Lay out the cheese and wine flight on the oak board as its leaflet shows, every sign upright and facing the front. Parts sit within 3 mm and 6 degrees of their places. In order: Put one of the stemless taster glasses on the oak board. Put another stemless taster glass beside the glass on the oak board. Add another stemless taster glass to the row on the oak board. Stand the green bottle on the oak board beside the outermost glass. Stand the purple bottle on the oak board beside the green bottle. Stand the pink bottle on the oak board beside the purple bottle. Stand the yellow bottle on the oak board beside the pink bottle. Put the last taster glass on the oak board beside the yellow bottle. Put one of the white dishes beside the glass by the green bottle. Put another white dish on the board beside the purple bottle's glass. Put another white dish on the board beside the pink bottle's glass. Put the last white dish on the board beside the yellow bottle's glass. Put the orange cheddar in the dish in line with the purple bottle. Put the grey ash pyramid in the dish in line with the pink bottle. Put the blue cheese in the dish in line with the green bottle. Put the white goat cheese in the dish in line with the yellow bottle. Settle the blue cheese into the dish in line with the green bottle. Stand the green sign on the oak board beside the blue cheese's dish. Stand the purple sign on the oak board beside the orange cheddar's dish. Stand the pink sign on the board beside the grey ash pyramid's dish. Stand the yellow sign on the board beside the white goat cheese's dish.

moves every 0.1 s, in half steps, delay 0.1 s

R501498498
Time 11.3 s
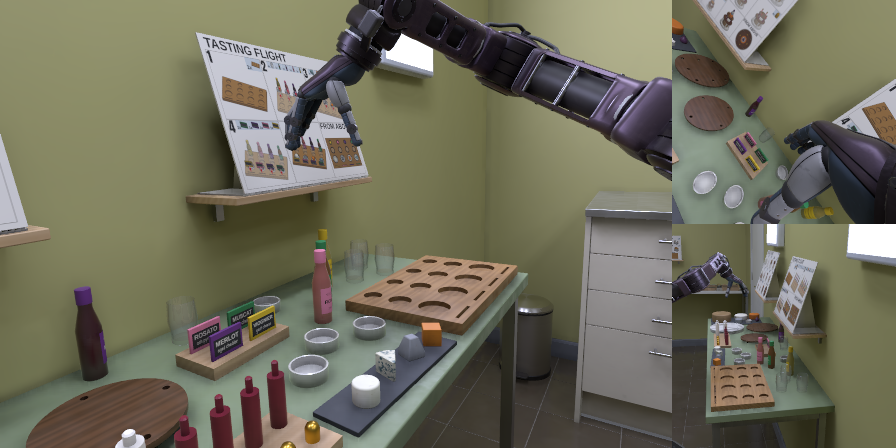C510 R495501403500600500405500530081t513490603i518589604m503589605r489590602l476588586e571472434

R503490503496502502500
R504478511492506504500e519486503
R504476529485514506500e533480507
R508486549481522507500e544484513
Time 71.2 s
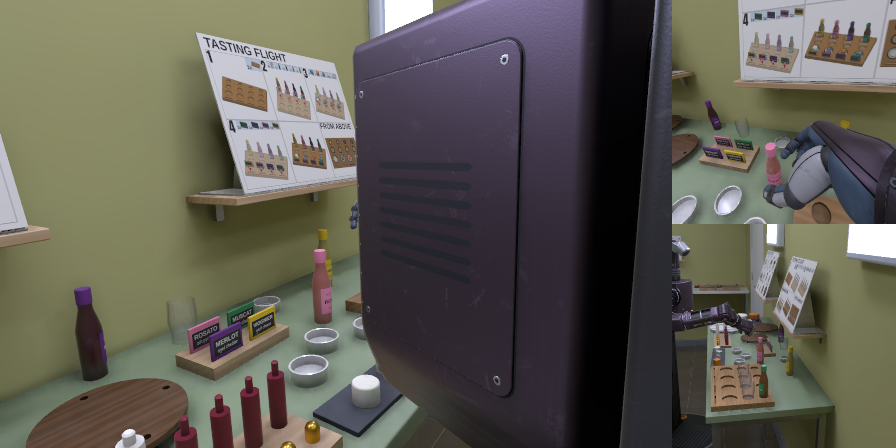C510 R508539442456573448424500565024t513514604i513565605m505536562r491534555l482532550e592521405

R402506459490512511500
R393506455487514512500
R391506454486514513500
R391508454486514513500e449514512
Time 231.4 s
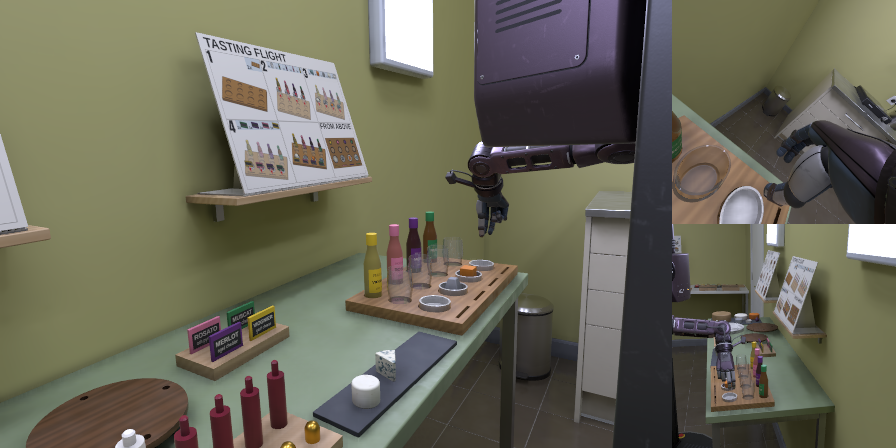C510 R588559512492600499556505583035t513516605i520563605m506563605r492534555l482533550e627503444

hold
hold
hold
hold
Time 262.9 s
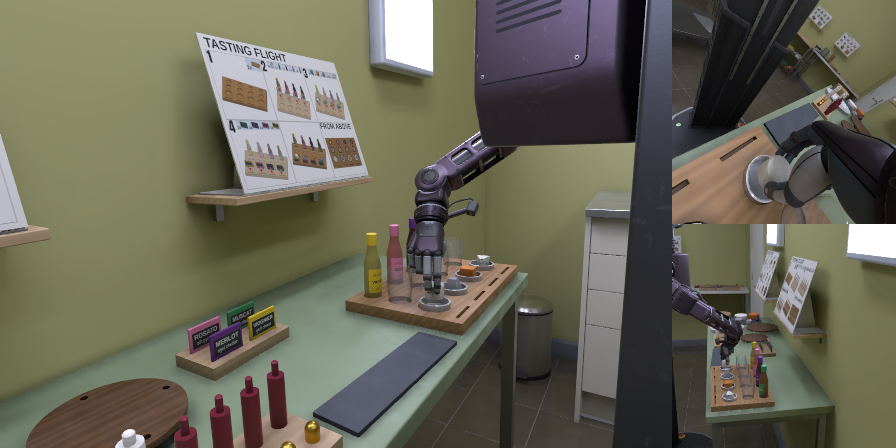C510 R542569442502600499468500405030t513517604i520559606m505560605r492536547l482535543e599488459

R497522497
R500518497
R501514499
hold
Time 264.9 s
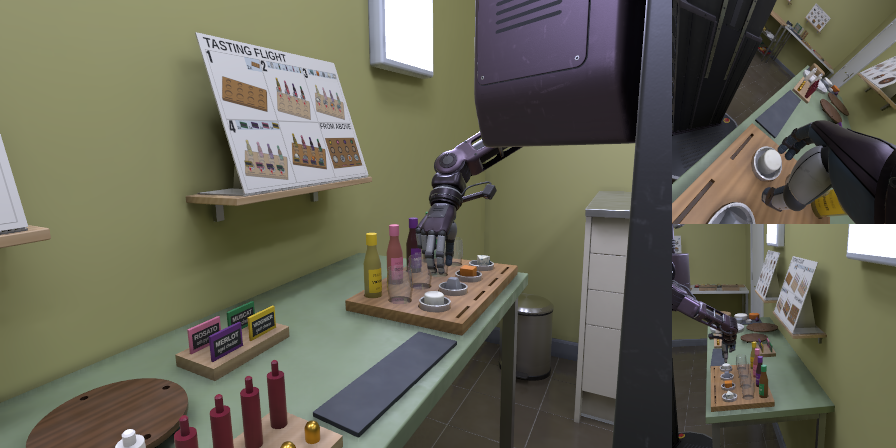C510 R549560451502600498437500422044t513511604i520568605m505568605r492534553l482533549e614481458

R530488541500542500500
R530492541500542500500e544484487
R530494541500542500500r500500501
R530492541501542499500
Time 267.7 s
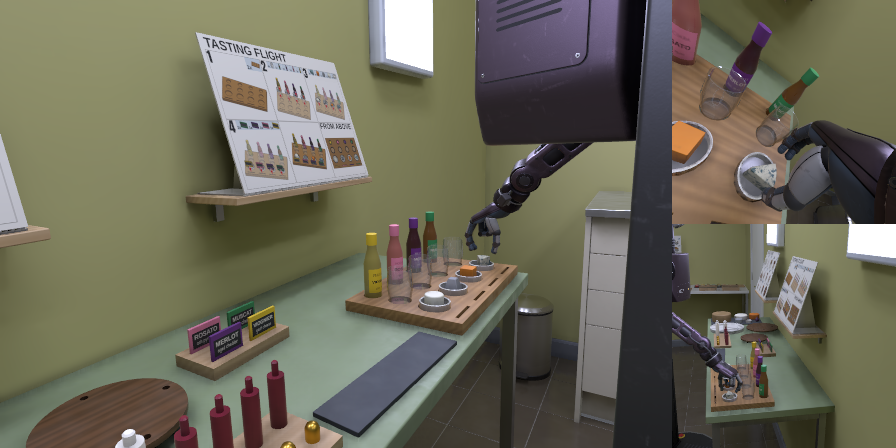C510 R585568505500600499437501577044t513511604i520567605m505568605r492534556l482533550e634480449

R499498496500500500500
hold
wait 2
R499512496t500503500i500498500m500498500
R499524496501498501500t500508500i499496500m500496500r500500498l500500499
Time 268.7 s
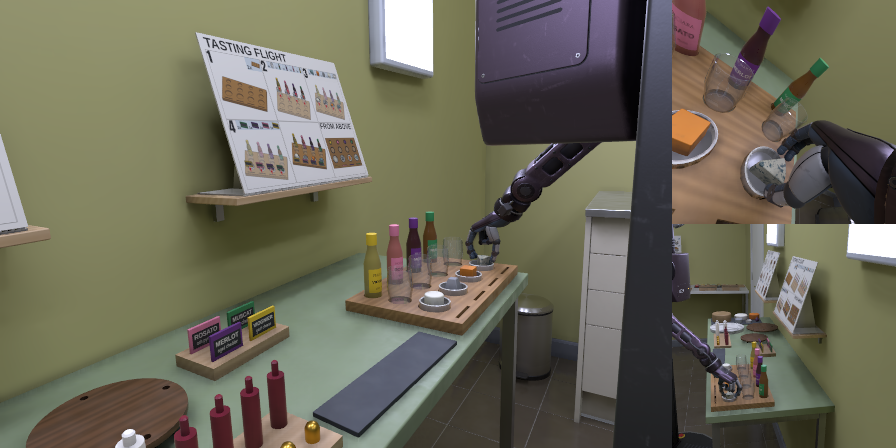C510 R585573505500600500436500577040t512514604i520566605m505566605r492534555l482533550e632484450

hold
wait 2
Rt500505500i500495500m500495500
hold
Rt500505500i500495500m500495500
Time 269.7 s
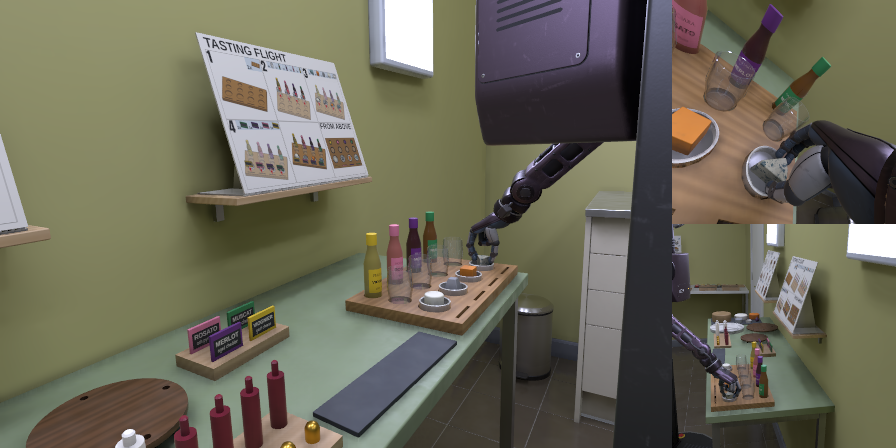C510 R585573505500600500436500577026t513520605i520558605m505558605r492534555l482533550e632484450

Rt500504500i500495500m500495500
Rt500500499i500495500m500495500
Rt500504499i499498499m500499499
Rt501509498i499498499m500498499r500500498l501500498
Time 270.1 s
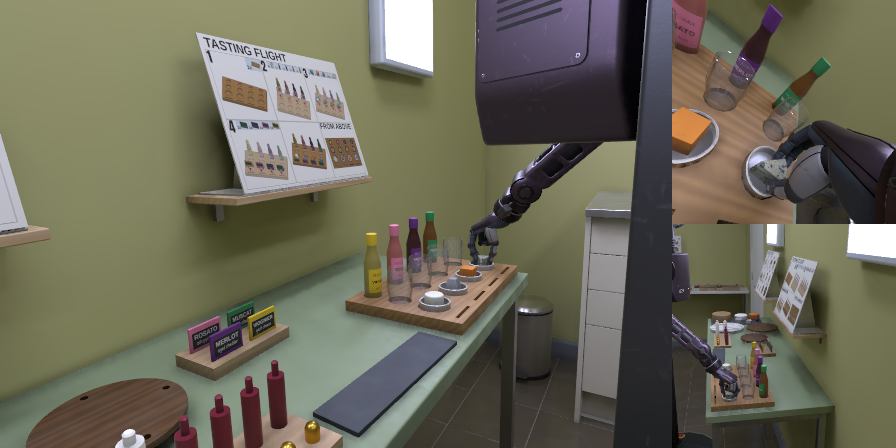C510 R585573505500600500436500577021t512520605i520553606m505554606r492534555l482533550e632484450

Rm500499499
Ri500497499m500497499r500500497
Rt500507499l500500498
Ri499496499r500500498l500500498
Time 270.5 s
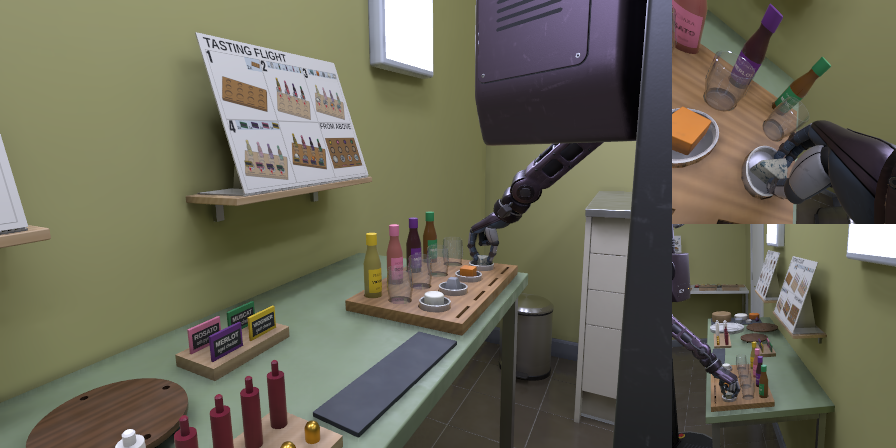C510 R585573505500600500436500577020t513522604i520555605m505555605r492534553l483533548e632484450

Rr500500498
Rr500500498l500500498
hold
hold
Rt501507498r500501499l500501499
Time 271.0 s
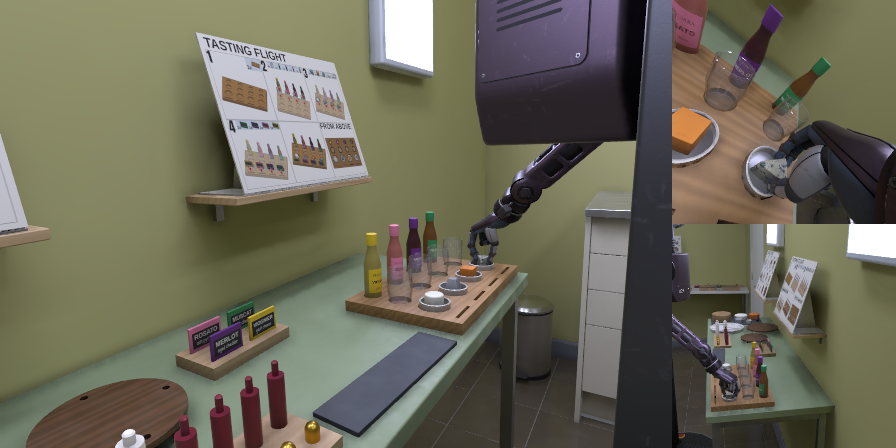C510 R585573505500600500436500577020t512522605i520555605m506555605r492534550l482533545e632484450

hold
R500496497
R500486497
R499476496r500501499
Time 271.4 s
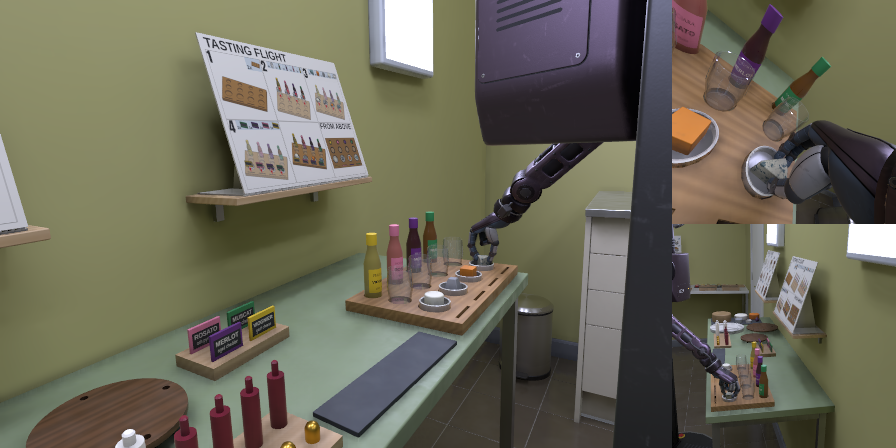C510 R585572505500600500436500577020t513522604i520555605m506555605r492534550l482534545e632483450

R496472496500506500500
R499476496500514500500
R497484497500516500500
R499492499500514500500
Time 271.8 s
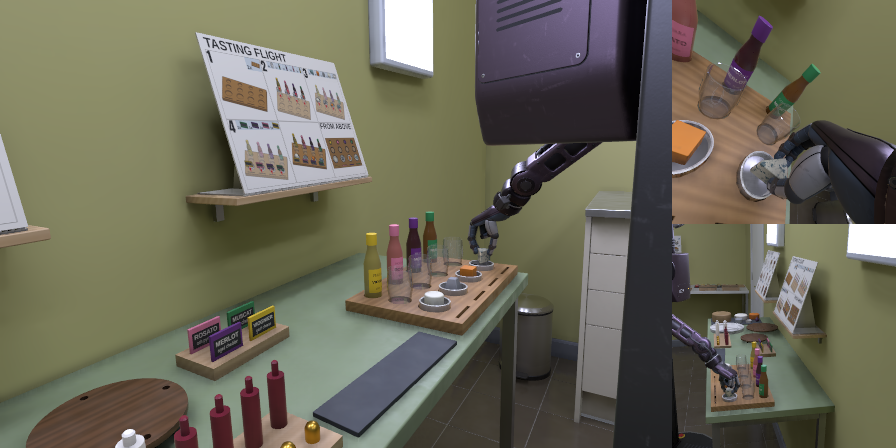C510 R585568504500600500441500581020t513522604i520555605m506555605r492535549l482534545e635483448

hold
hold
hold
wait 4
R499506499
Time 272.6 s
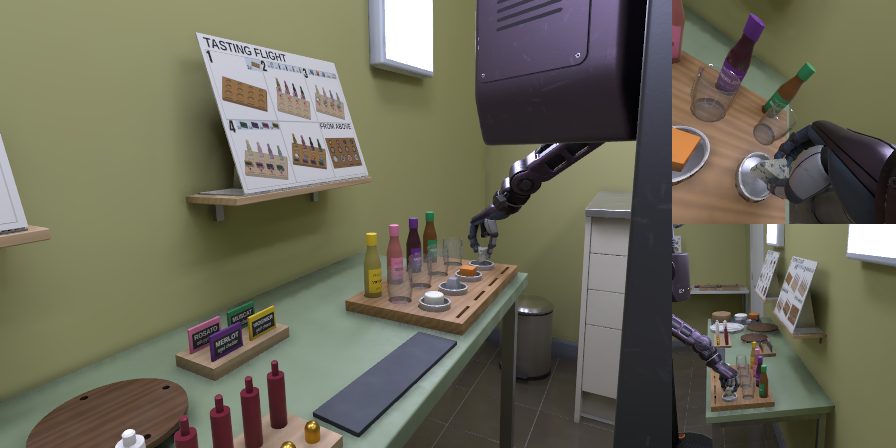C510 R585568504500600500444500583020t513522604i520555605m506555605r492535549l482534545e635483448

R497516500501502499500
R497522497
R497522497
R499516499
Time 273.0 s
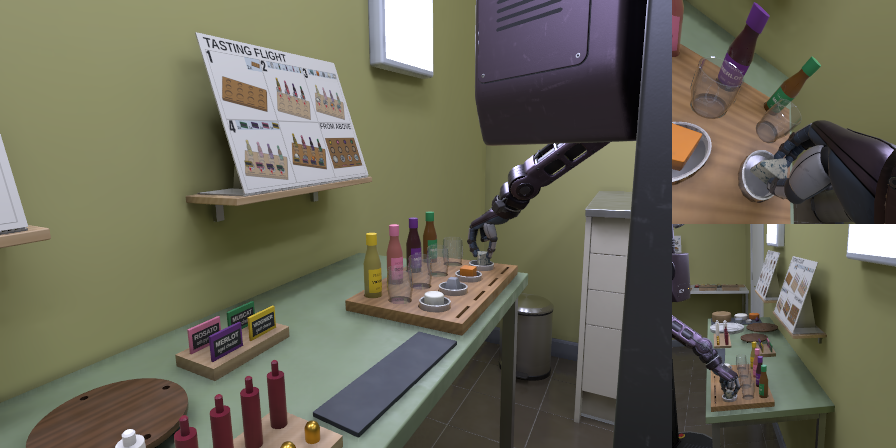C510 R585572505501600500445500583020t513522604i520555605m506555605r492535549l482534545e634486448

R499512499
R499506499
hold
R500500497
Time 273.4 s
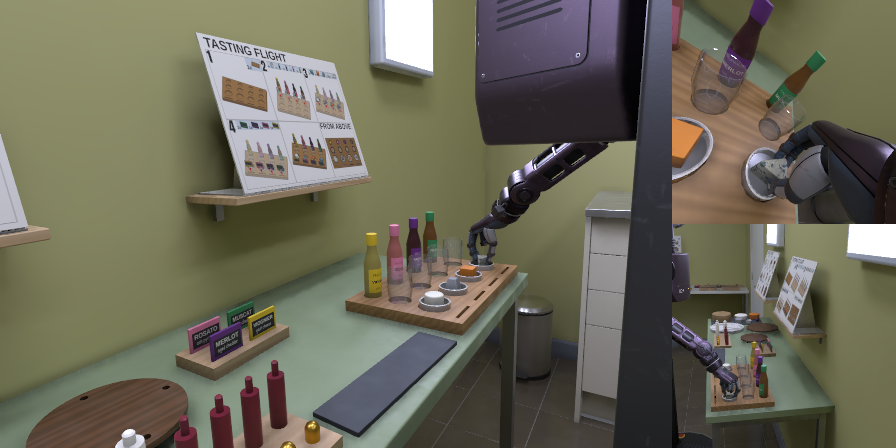C510 R585573505501600501445500583020t512522604i520554605m506554605r492535549l482534545e633487448

hold
hold
Rt500503499i500498499m500498499
Rt500499500i500499500m500499500
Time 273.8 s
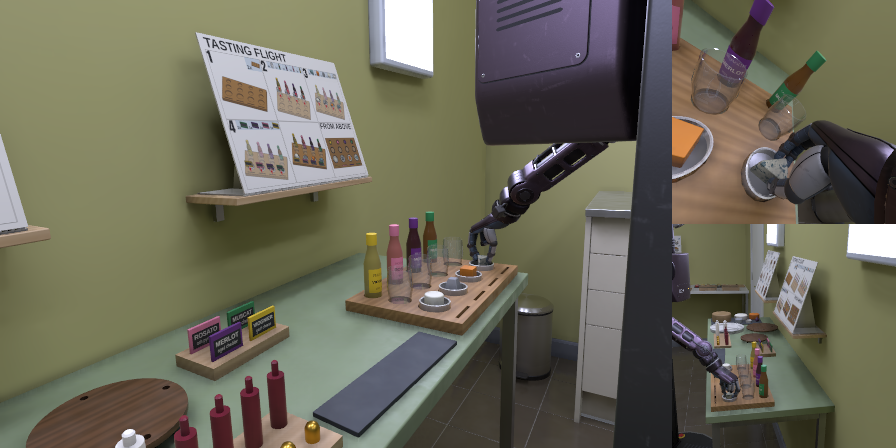C510 R585573505501600501445500583020t512522604i520554605m506554605r492535549l482534545e633487448

Rt500498500i500502500m500502500
Rt500496500i500505500m500505500
Rt500491500i500511500m500511500r500500501l500500501
Rt500493500m500512500r500498503l500499503
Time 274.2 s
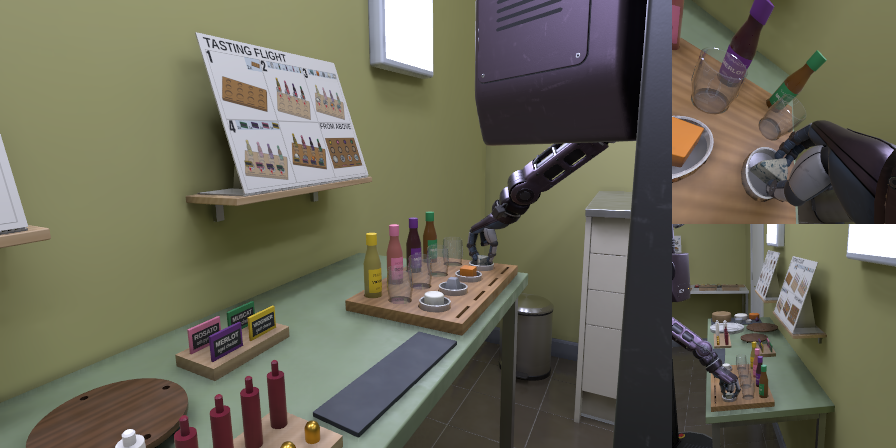C510 R585573505501600500445500583029t512518604i520559605m505559605r492535549l482534545e633487448

Rt500496500m500510500
Rm500504500r500498503l500499503
Rm500499500r500500502l501500503
Rm500497500r500500502l501500501
Ri500499500l500500501
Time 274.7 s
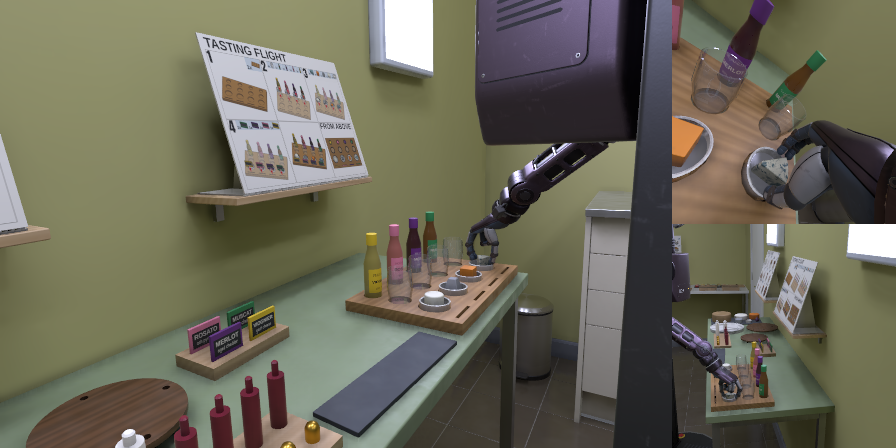C510 R585573505501600500445500583041t512513604i520566605m506567605r492533553l482533549e633487448

Rr500500502l500500501
Rt501500500
hold
Rt501501500
R499496499
R497482497
R497462494
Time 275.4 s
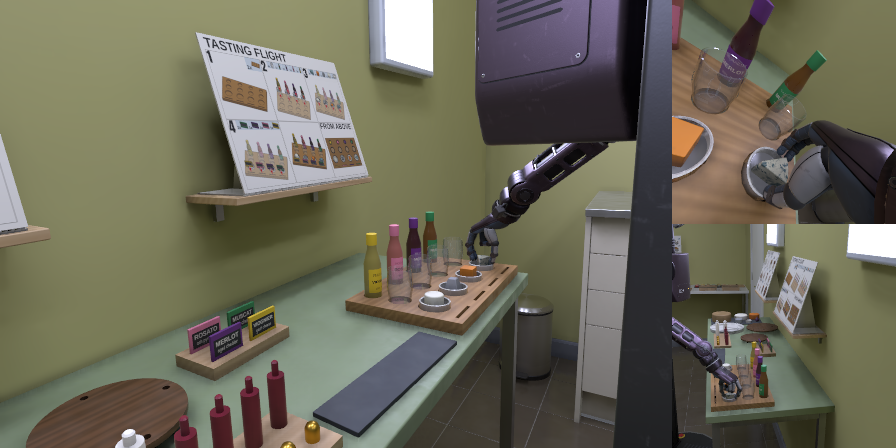C510 R585573505501600500445500583039t513514604i520565605m505565605r492533555l482533550e634486448

R494442483500498503500
R485434466497496506500
R465436444494494506500
R445444427493494507500
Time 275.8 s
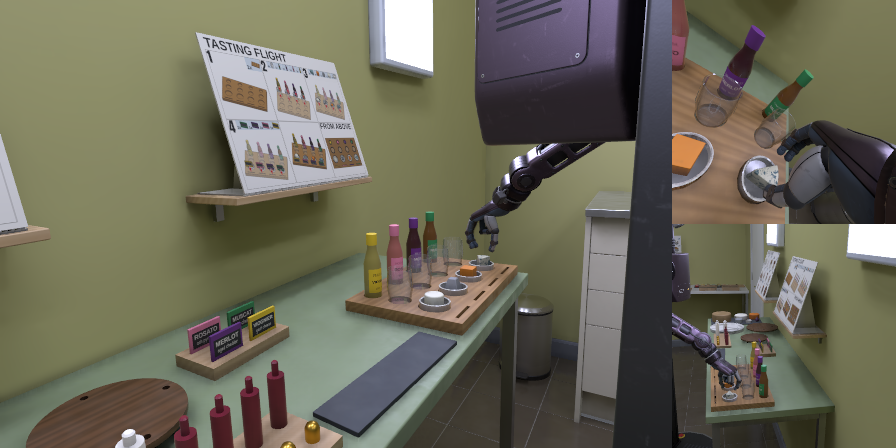C510 R583562501498600500443499582038t513514604i520565605m505565605r492533555l482533550e640481445

R428456416493492507500e511488494
R420468413494492509500e501494501
R417476414494490509500
R415480415493490507500
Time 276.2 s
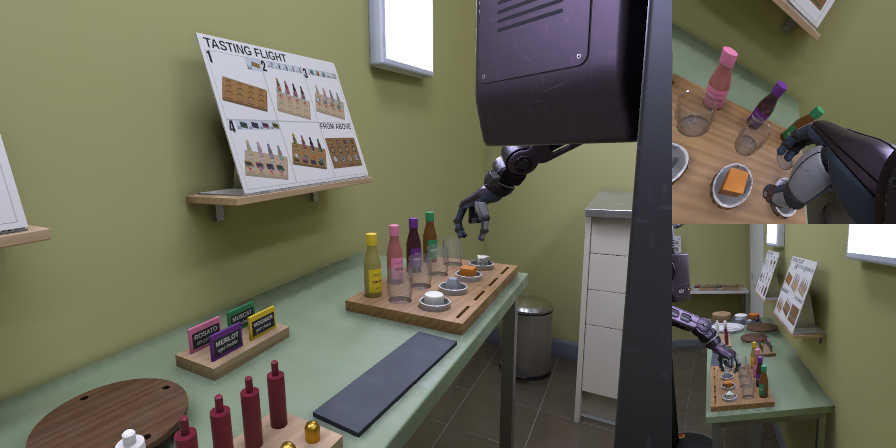C510 R569554485494600496439499580038t513514604i520565605m505565605r492533555l482533550e641480445

R414482416493490507500
R414484416493490507500
R414484416493490507500
R411484416494490506500
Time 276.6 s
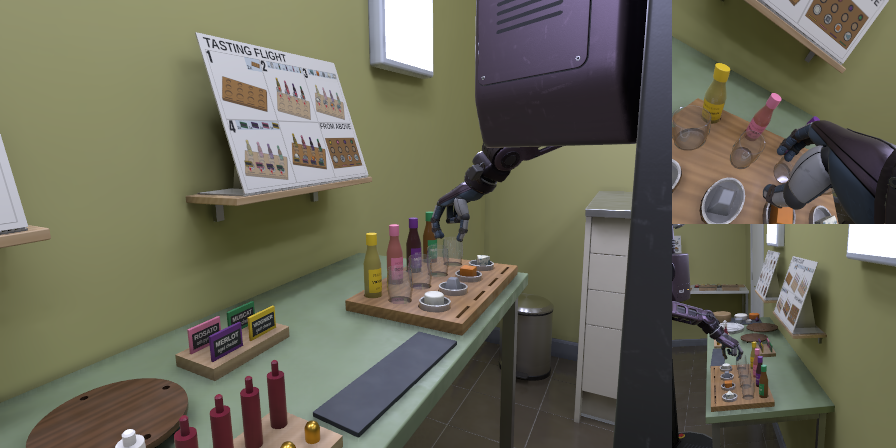C510 R552551468489599491434500575038t513514604i520565605m506565605r492533555l482533550e634484449

R410484421494490506500e438522529
R406486422493490507500
R403488428493490507500
R400490434493490507500
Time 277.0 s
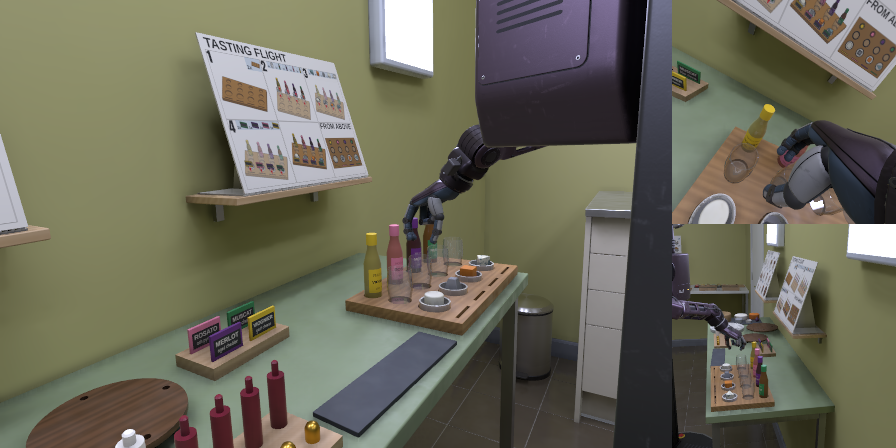C510 R534548453486598486430500571038t513514604i520565605m506565605r492533555l482533550e620489454

R393496444493490507500e403528520
R389502456493490507500e397524514
R385510469494492506500e393524507
R382512475493490507500e395524499
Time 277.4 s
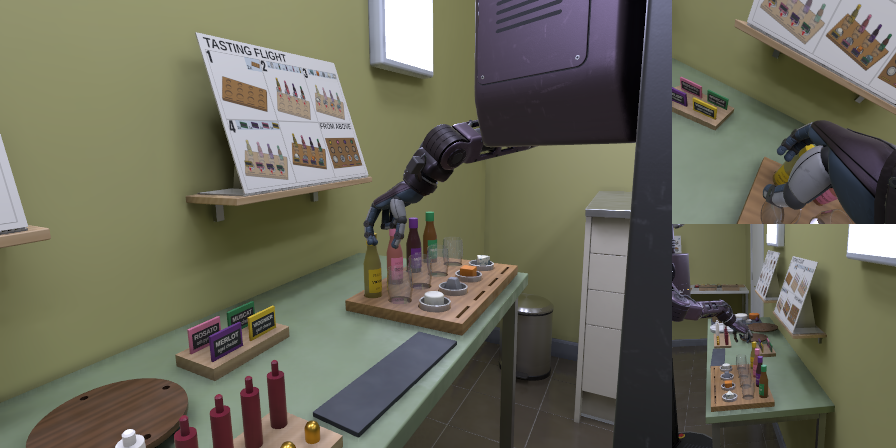C510 R514547443483596480425500566038t513514604i520565605m506565605r492533555l482533550e600495457

R381514479493490507500e395520493
R382514483493490507500e397516486
R382516483494492506500e398514479
R382518483494492506500e399512472
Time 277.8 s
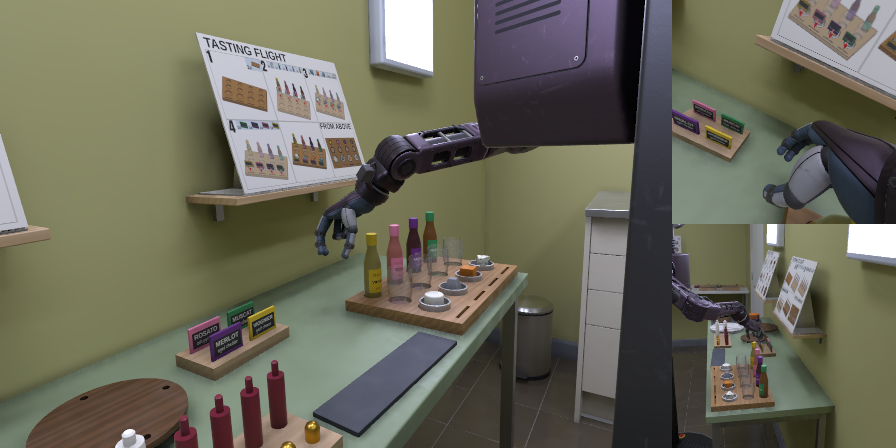C510 R490550439481595474421500561038t513514604i520565605m506565605r492533555l482533550e579498455

R382524480493492507500e396512463
R385528478493492507500e398510456
R395536476493494507500
R408544474494494506500
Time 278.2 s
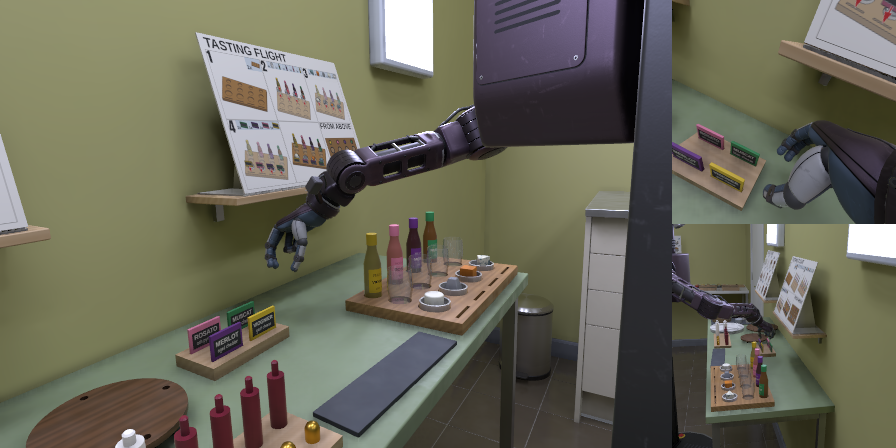C510 R467555435479592468417501556038t513514604i520565605m506565605r492533555l482533550e559500446

R435550475496496504500
R463546481499498504500e465536450
R484530490
hold
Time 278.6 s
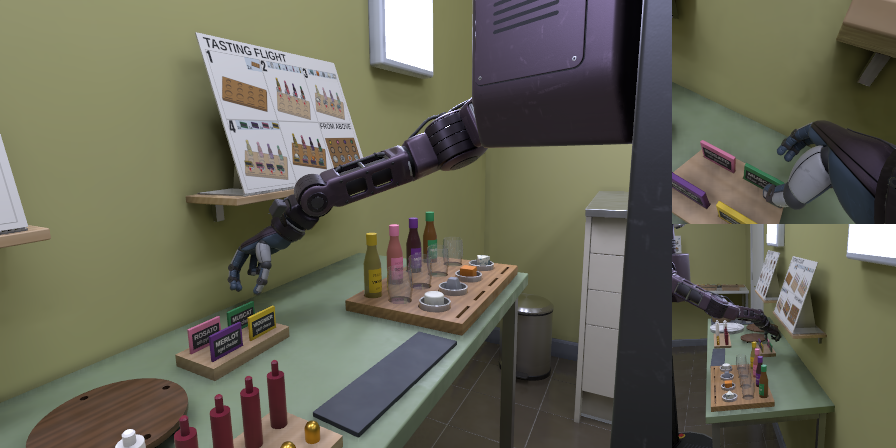C510 R456564430478591464416500554038t513514604i520565605m506565605r492533555l482533550e550505437

hold
hold
R501500499
hold
hold
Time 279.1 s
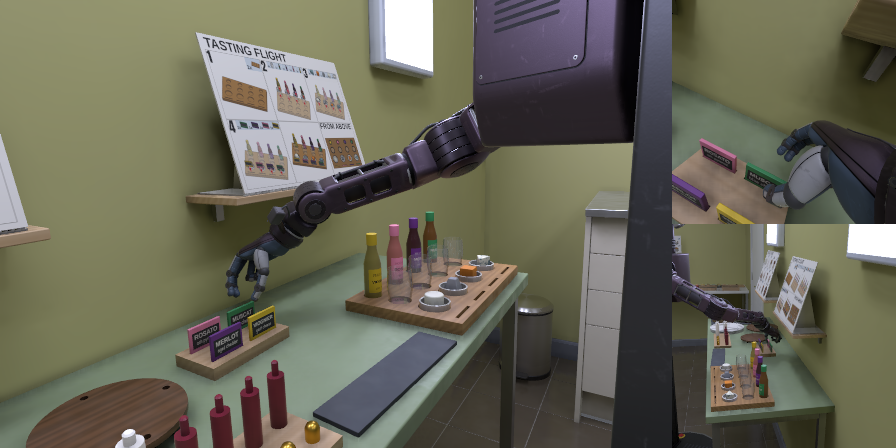C510 R455565431477591465416500554038t513514604i520565605m506565605r492533555l482533550e550506436

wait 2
R496516493499500499500t500504500i500495500m500495500
R493530487
R493536485t500504500i500495500m500495500
R494530486500502500500t499504500i500495500m500495500
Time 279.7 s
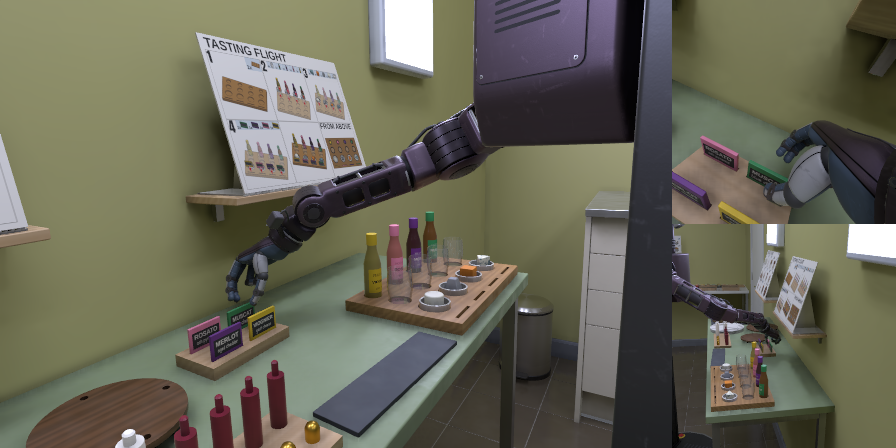C510 R455569429478591464416501554031t513517604i520561605m505561605r492533555l482533550e548507433

R496518490
Rt500501500i500499500m500499500
Rt500504499i499497499m500498499r500500499l500500499
R500500500t500502500i500499500m500499500r499500500l501500500
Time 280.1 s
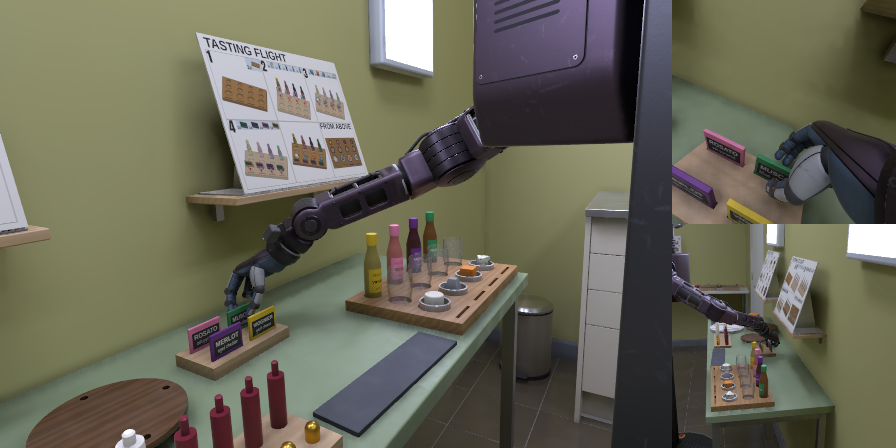C510 R454572428477591464416501555025t512520604i520557605m505557605r492533555l482533550e547509431

Rt500503500i500498500m500498500l500500499
Rt501505499i500498499m500497499r500501498l500500498
Rt500504500i500495500m500495500r500500501l500500501
Rr500500501l500500501
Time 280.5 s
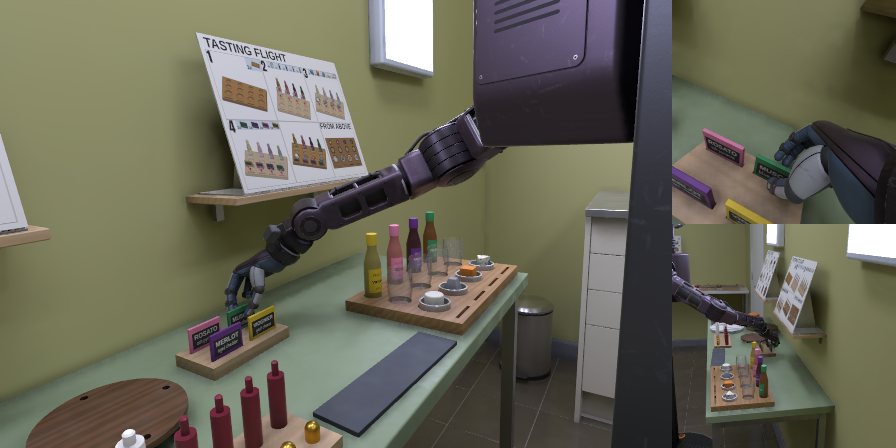C510 R454572428477591464416501555017t513525604i520554605m505555604r492534554l482533549e546509431

Rt499502501m500497501
Rt500502500i500496500m500496500
Rt500503500i500495500m500495500
Rt500504500i500495500m500495500
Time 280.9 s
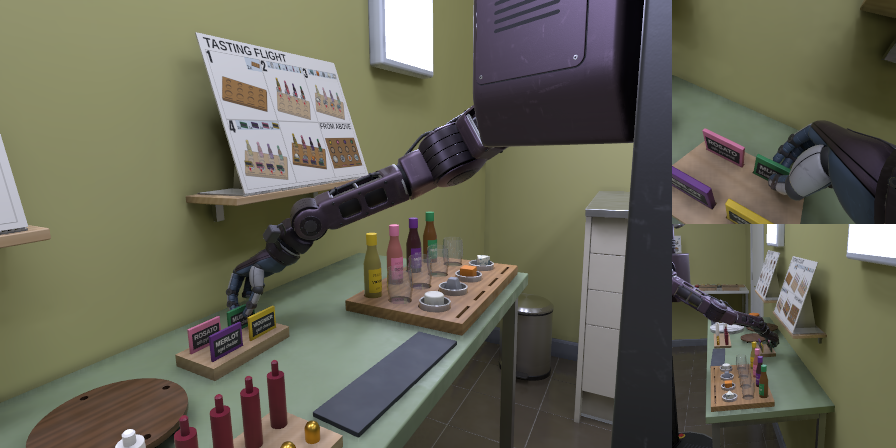C510 R454572428477591464416501555010t513527604i520550605m505550605r491533555l482533550e546509431

Ri500495500m500495500
Rt500504500i500495500m500495500
Rt500501500m500497500
Rt501507497i499497498m499498498r500500499l500500499
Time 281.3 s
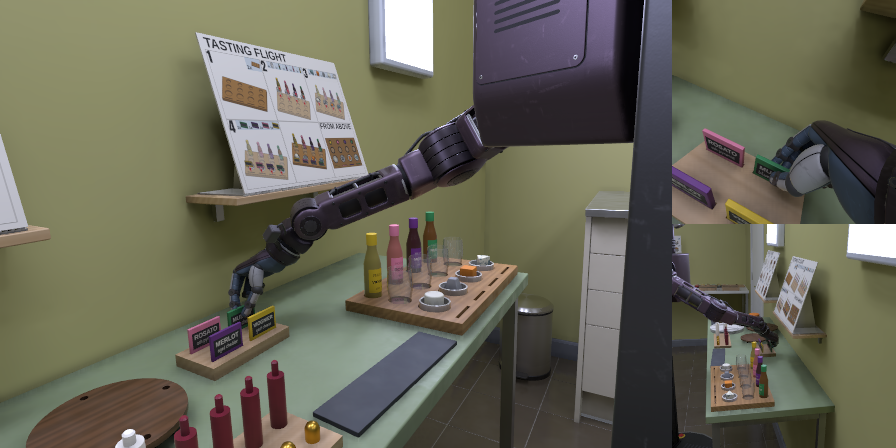C510 R454572428477591464416501555003t513529605i520544606m506545606r491533555l482533550e546509431

Rt502514494i498495497m499495496r500500498l501500498
Rt502519492i498494496m499493495r500500497
Rt502517494i498493497l501501498
Rr500500498l501500498
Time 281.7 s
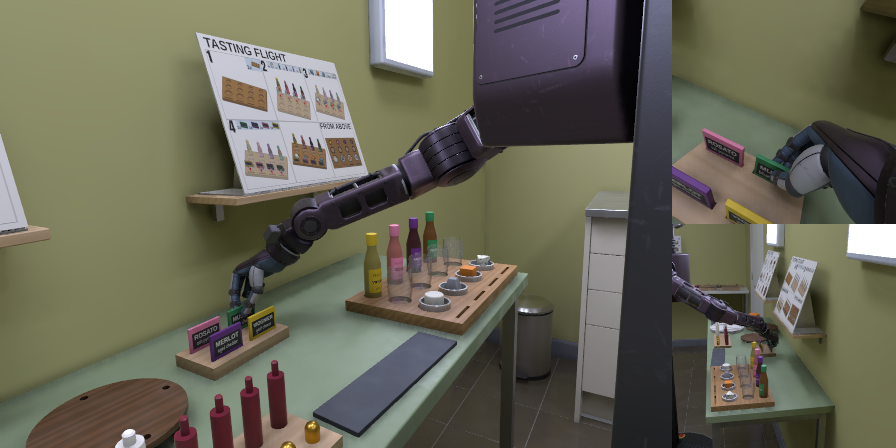C510 R454572428477591464416501555000t513532603i520544605m505545605r491533553l482533548e546509431

Ri498492497r500500498
Rt502515494r500500498l500500498
hold
R501496499r500500498l500500498
R501484499
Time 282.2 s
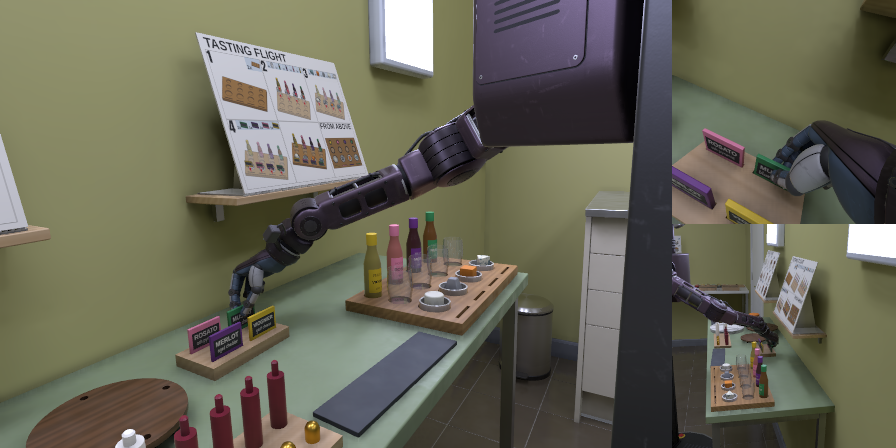C510 R454572428477591464416501555000t513532604i520545605m505545605r492533551l482533546e547509431

R503470500t501515494r500501498l500501498
R518448504
R538434509
R567430520501500499500
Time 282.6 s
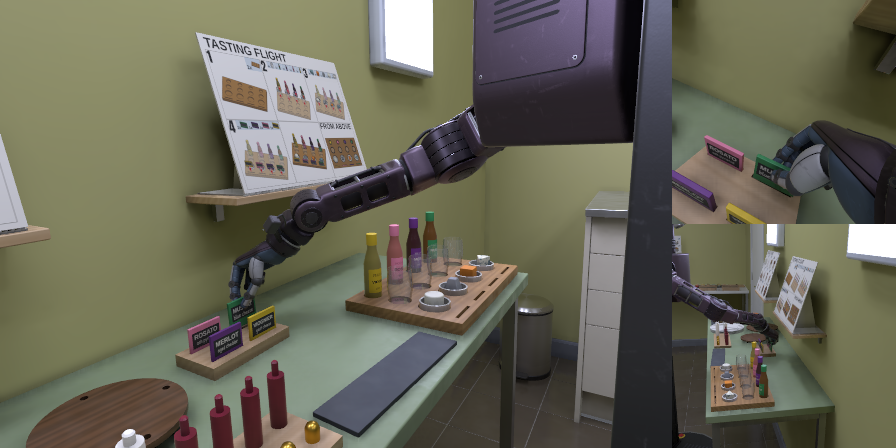C510 R456565429477591464416500555000t512532604i520545605m505545605r492534549l482534544e552506438

R589436526501500499500r500501499l500501499e590474574
R605448530501500499500e601474568
R612458528501500499500e608476558
R615464528501500499500
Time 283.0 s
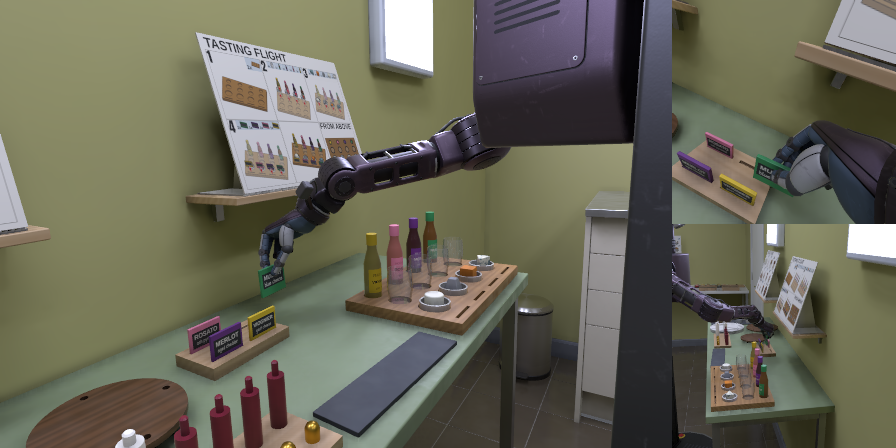C510 R473553434477591466417500555000t512532604i520545605m505545605r492535548l482535543e571502451

R616470527503500497500r500501499
R616474529
R618476531
R615480534500498497500e615460514
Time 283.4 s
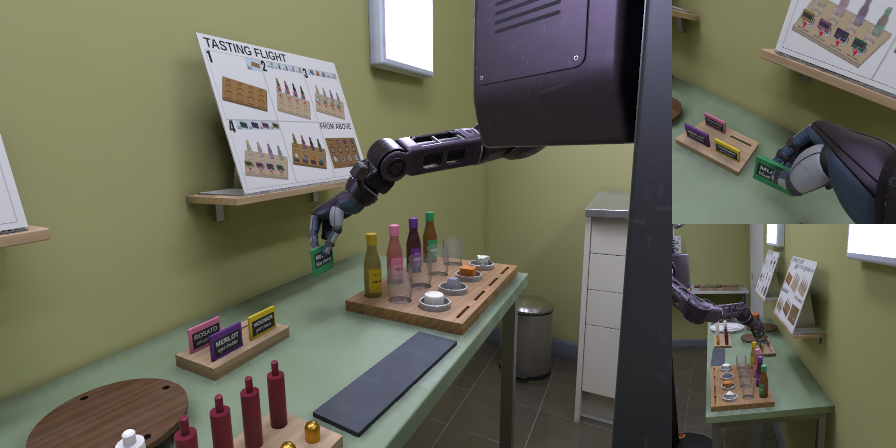C510 R496548440478592468417499556000t512532604i520545605m505545605r492536547l482535543e594498456

R615484537e615454505
R614490541501500496500e610456496
R615496545e609456486
R611502549501500499500e602458479
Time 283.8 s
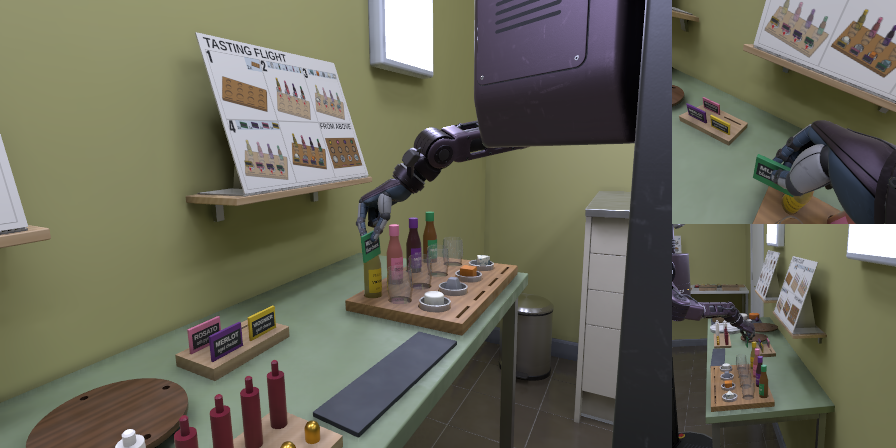C510 R518545448479593469417500556000t512532604i520545605m505545605r492536547l482535543e615490456

R608506555501500499500e592456475
R604510559
R601510562503500497500
R603512564
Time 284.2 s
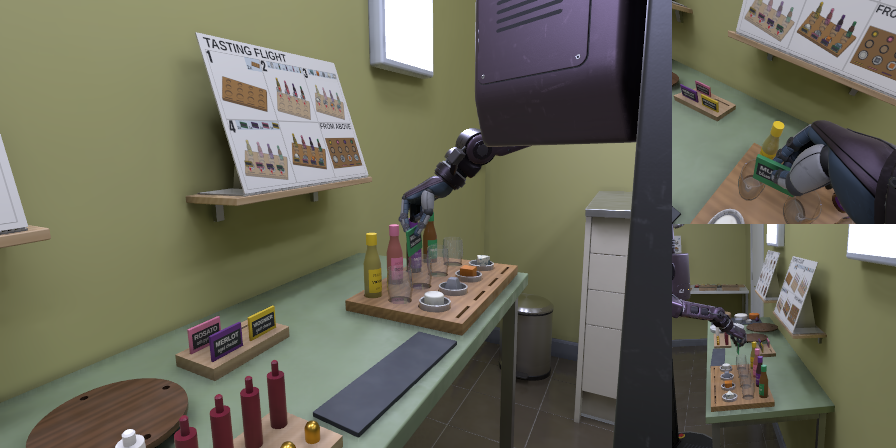C510 R542546461480593470417500556000t512532604i520545605m505545605r492536547l482535543e632482450

R603514564
R601514562501500499500
R601516562503500497500
R600516561
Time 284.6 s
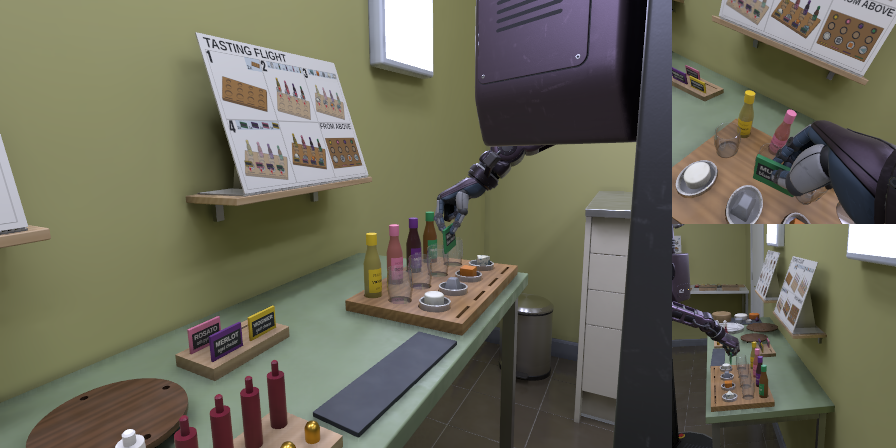C510 R560549472480594471417500556000t512532604i520545605m505545605r492536547l482535543e642478444

R601518562503500497500
R598524562
R596530562504500499500
R587542557
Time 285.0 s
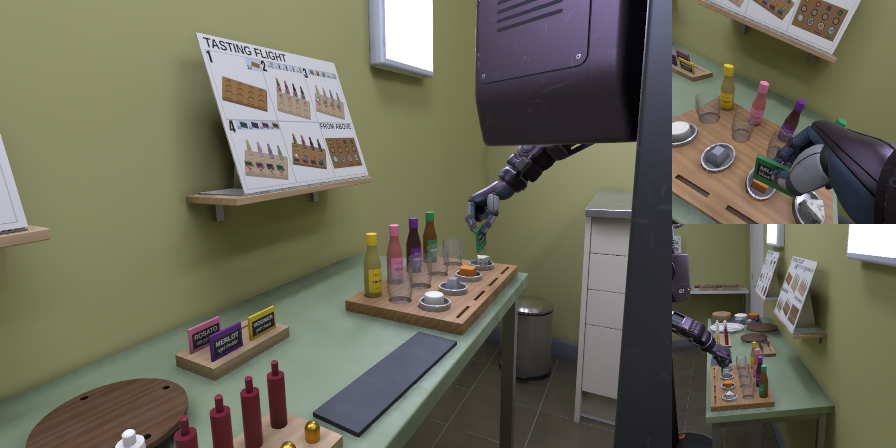C510 R580553485482594472418501557000t512532604i520545605m505545605r492536547l482535543e645480441

R573550548
R547554532503500497500e475530515
R526548517
R509530506
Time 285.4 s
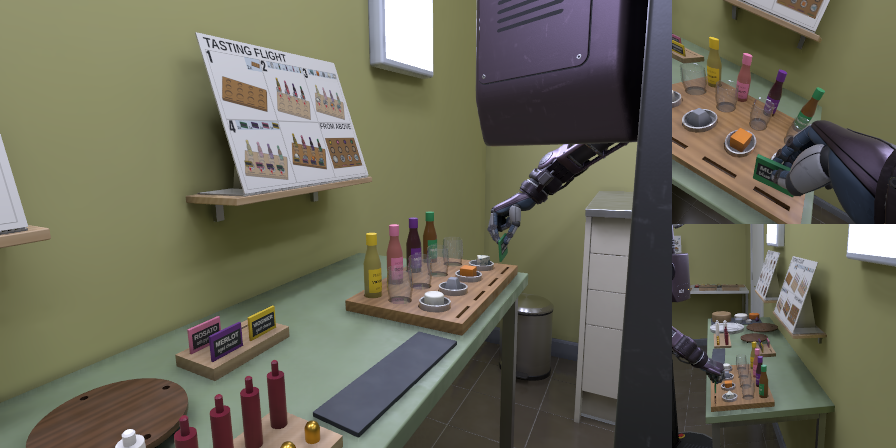C510 R593563494482595473418500557000t512532604i520545605m505545605r492536547l482535543e641486443

hold
hold
hold
hold
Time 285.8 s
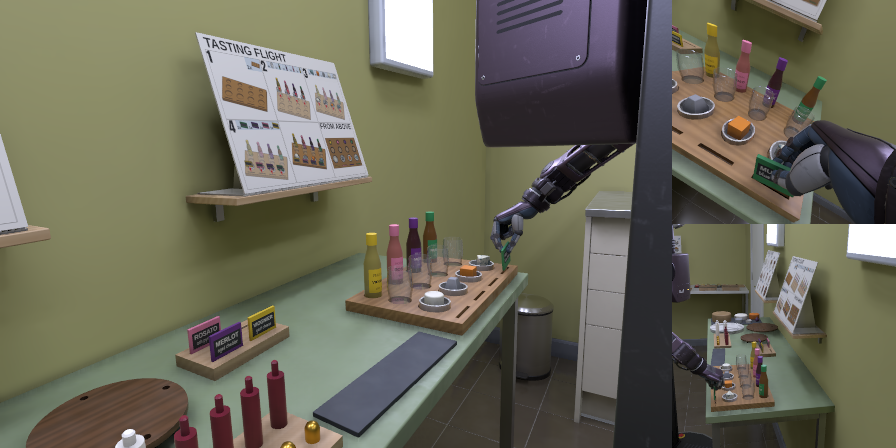C510 R594566494483595474418500557000t512532604i520545605m505545605r492536547l482535543e640487443

hold
Rt501515494i498491496m500493497
hold
hold
R497502500503502506500
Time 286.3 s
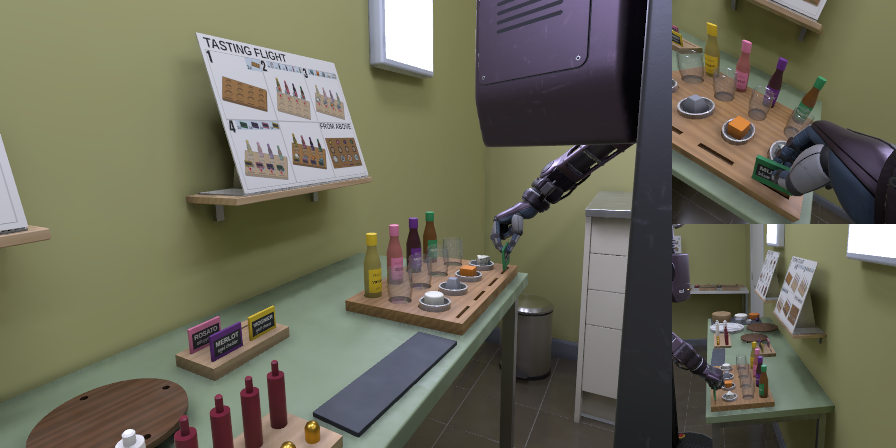C510 R594566494483595474418500557000t512532604i520544605m506545605r492536547l482535543e640487443

R499506501504502510500
R500508500
R500506500e497516497
R499506499e499514496
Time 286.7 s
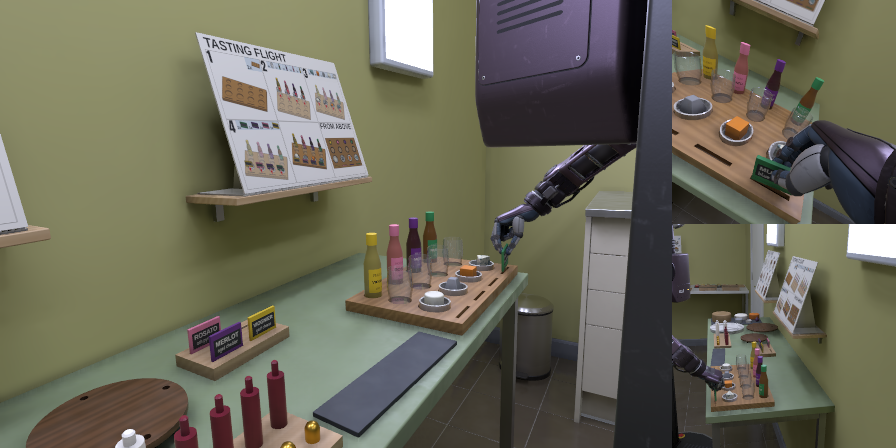C510 R594567495478595476418496557000t512532604i520544605m506545605r492536547l482535543e640489442

R497506497500502500500e499514496
R497506497e499510496
R497504497e499510499
hold
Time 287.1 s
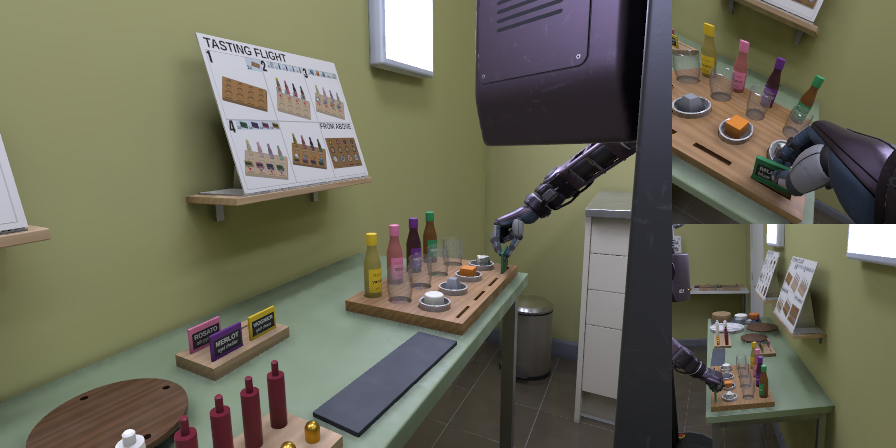C510 R594568495478595476419496558000t512532604i520544605m506545605r492536547l482535543e640491442

hold
hold
hold
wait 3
R500502497499504501500
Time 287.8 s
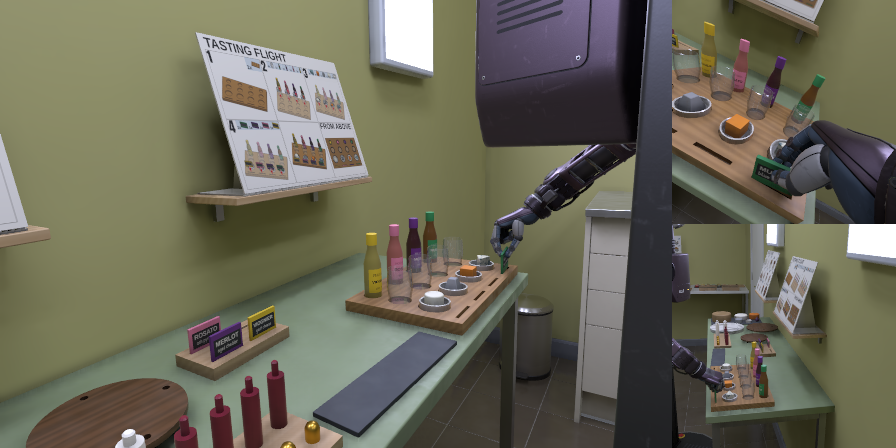C510 R594569495478595476419496558000t512532604i520544605m506545605r492536547l482535543e640492441

R500504497497508503500
R501504499493506504500
R501504501490502507500e486522500
R500504503490500507500
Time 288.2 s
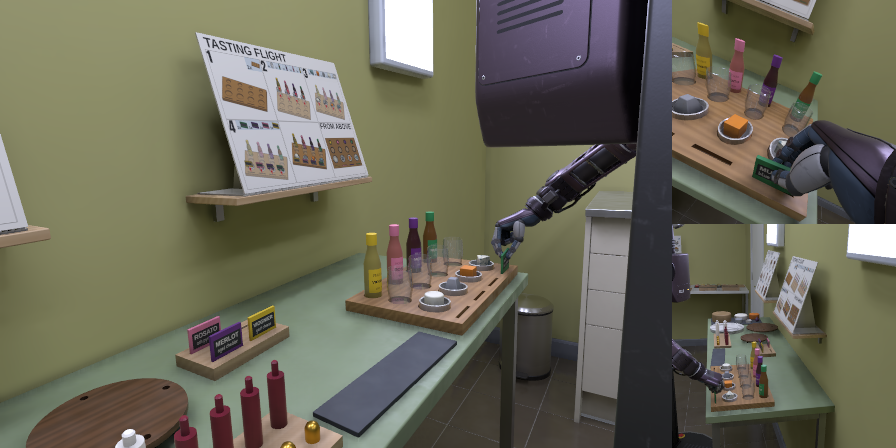C510 R594569495474593473421496561000t512532604i520544605m506545605r492536547l482535543e639493441

R500506503492500506500
R499506501
R500506500e491516497
hold
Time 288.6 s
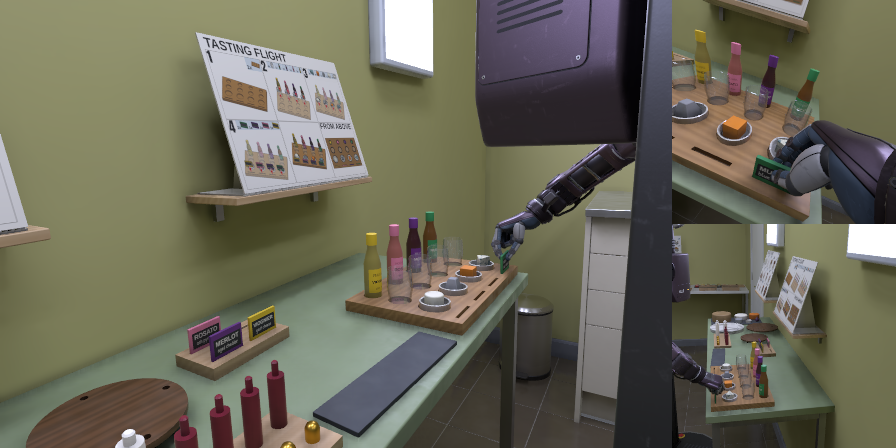C510 R594571495472591470421496561000t512532604i520544605m506545605r492536547l482535543e637497442

R500502497
hold
Rt502514494m499492495
hold
